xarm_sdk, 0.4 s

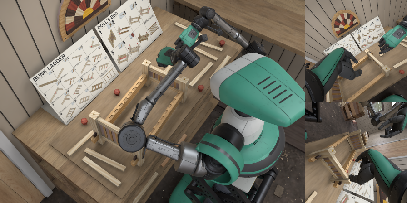R 452 -211 291, 44 27 -86, -29 94 15, 33, tips 15 14 124, 15 80 126, 6 43 74, -10 40 66, -22 39 59. L 385 -33 414, 5 -24 -97, -99 14 -8, 13, tips 15 -27 125, 15 -67 125, 7 -44 74, -10 -40 66, -21 -39 60. Base. Camera -37 679 1320, 34 -47 -82, -81 -58 0
right.set_servo_cartesian([451.6, -211.0, 291.4, 169.9, 29.7, -168.0])
right.set_gripper_position(291)
right.move_thumb(15.0, 13.7, 124.1)
right.move_index(15.3, 79.9, 125.5)
right.move_middle(6.2, 43.4, 74.4)
right.move_ring(-9.7, 40.3, 66.0)
right.move_little(-21.5, 38.7, 59.2)
left.set_servo_cartesian([385.2, -32.9, 413.7, -175.2, -13.4, -99.3])
left.set_gripper_position(119)
left.move_thumb(15.2, -26.8, 124.6)
left.move_index(15.1, -66.7, 125.4)
left.move_middle(6.6, -43.8, 73.7)
left.move_ring(-9.7, -40.3, 65.8)
left.move_little(-20.9, -39.1, 59.8)
base.move(0.0, 0.0, 0.0)

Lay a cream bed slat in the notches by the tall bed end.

right.set_servo_cartesian([425.0, -268.9, 247.3, 166.8, 22.8, -190.1])
right.set_gripper_position(299)
right.move_thumb(14.9, 13.5, 124.1)
right.move_index(15.0, 79.7, 125.5)
right.move_middle(6.1, 43.6, 74.1)
right.move_ring(-9.8, 40.4, 66.2)
right.move_little(-21.2, 38.7, 58.4)
left.set_servo_cartesian([385.3, -32.6, 413.7, -175.1, -13.3, -99.2])
left.move_thumb(15.1, -27.0, 124.6)
left.move_index(15.3, -67.0, 125.3)
left.move_middle(6.5, -44.1, 73.6)
left.move_ring(-9.8, -40.4, 65.8)
left.move_little(-21.1, -39.1, 59.4)
base.move(0.0, 0.1, 0.0)
